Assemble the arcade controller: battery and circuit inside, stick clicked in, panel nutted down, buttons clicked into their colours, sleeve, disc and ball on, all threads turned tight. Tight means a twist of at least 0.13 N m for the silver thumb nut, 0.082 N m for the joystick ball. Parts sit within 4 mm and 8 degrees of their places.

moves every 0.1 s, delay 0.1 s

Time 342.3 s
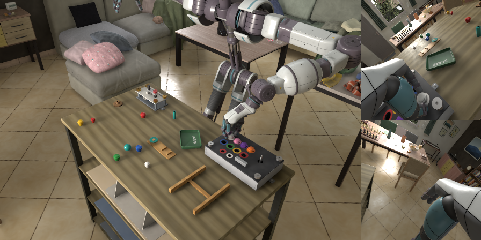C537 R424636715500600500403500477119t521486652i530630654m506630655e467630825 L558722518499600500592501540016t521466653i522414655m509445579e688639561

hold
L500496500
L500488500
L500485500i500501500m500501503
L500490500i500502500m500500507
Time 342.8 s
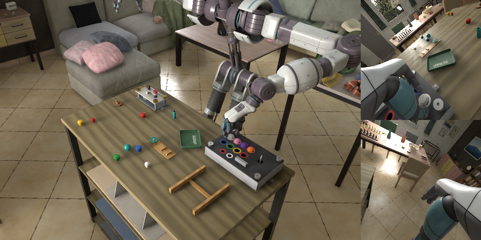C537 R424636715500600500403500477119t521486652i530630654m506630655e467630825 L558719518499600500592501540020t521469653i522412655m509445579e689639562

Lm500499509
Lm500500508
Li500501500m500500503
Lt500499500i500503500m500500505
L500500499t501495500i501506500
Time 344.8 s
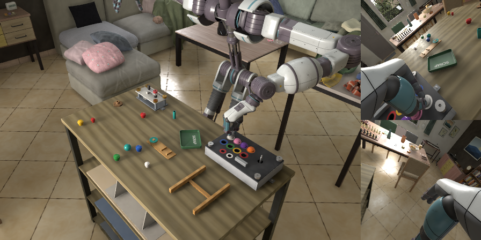C537 R424636715500600500403500477119t521486652i530630654m506630655e467630825 L557720517500600500592500540000t521453652i525433654m508446592e688638560

L501515500t500502501i500497501m500500501
L502518501t500497500i500501500m500500501
L502518501t501492498i501507498m500500498
L502516500t502488496i502512496
L502509499t502490497i502511496m500500496e501504500
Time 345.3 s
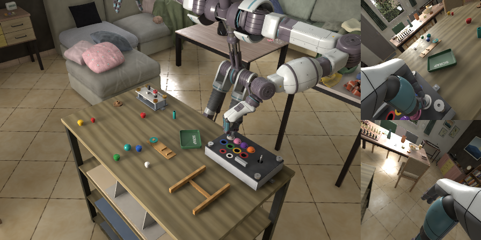C537 R424637716500600500403500477119t521486652i530630654m506630655e467630825 L557720518499600499592501540000t521451652i525432654m509446589e687638560

L502502499t502492498i502509497m500500496e502505502
L501500499t501494498i501507497m500500496
Lt501496499i501506498m500500496
Lt500498499i500504499m500500496
Li500503499m500500496
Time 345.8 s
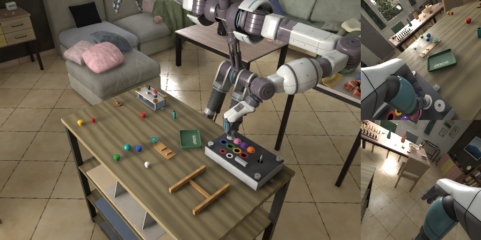C537 R424636715500600500403500477119t521486652i530630654m506630655e467630825 L557720518500600500592500540000t521451652i525432654m509445583e688639561

L501501500t500499500m500499497
L499497501t501501500i500501499m500500499
L496489503501501500500t500509501i499492500m500501504
L485484508500502500500t500517501i498483501m500501509
L471485515500503500500t500519501i498480501m500500507
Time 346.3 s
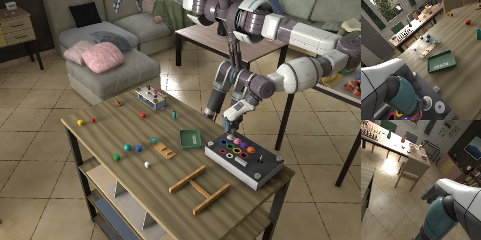C537 R424636715500600500403500477119t521486652i530630654m506630655e467630825 L556717518500600501592500539000t521456652i524429654m509446583e688639561

L459490522500504500500m500500504
L452494526500505500500t500506500i499494500m500500503
L450498527500505500500m500500503
L450501527500505500500
L450502527500506500500m500500503e454489467
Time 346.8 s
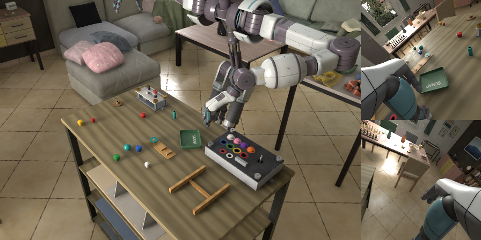C537 R424636715500600500403500477119t521486652i530630654m506630655e467630825 L533714532500600500595500532022t521472653i522412655m509446591e670635546

L450503527500506500500m500500502e451489469
L450502526500506500500e449488471
L451505527501506500500e447492474
L450503527500506501500
L450503527500506501500
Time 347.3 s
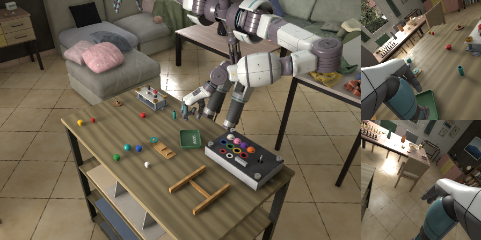C537 R424636715500600500403500477119t521486652i530630654m506630655e467630825 L508715545501600501598499522023t521472653i522412655m509446593e644630532

L450504527500507501500
L450504526500507501500
L450504527500506500500e441497488
L450504527500506500500e440496491
L450503527500506501500e441497494
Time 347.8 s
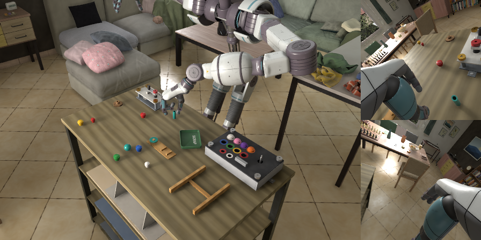C537 R424636715500600500403500477119t521486652i530630654m506630655e467630825 L483717559501600501599499511023t521472653i522412655m509446593e614629526

L451506527500506501500e442502497
L451507526500506501500e443503500
L451507526500505501500e443504503
L454512525500505500500e445507505
L457516524500504500500e450510506
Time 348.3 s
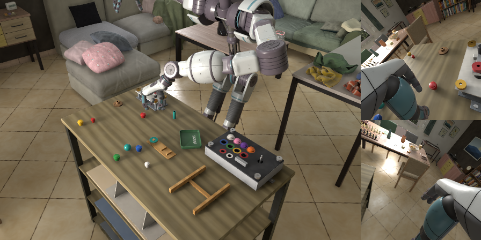C537 R424636715500600500403500477119t521486652i530630654m506630655e467630825 L459721573501600501600499501023t521472653i522412655m509446593e584630526

L466517518500503501500e462511506
L480518510e477512505
L493516503500501501500
L499508500
hold
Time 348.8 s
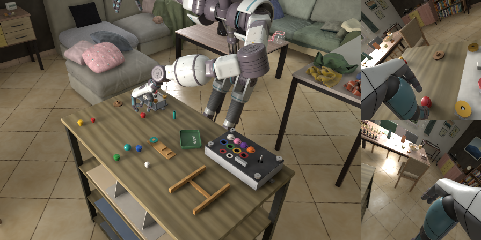C537 R424636715500600500403500477119t521486652i530630654m506630655e467630825 L449728579501600501600499498023t521472653i522412655m509446593e573634529

hold
hold
hold
hold
L500501500
L500503499499500501500
